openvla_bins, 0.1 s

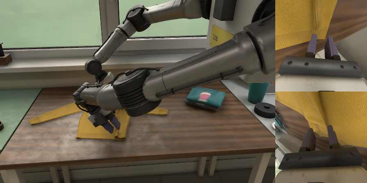R -114 10 1134, 57 73 36, -82 50 29, 32. L -94 141 893, 58 73 36, 82 -50 -29, 24. Base. Camera 584, -1 -89 -46

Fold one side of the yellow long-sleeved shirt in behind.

129 124 126 128 126 132 88 126 124 124 128 126 131 64 128 128 128
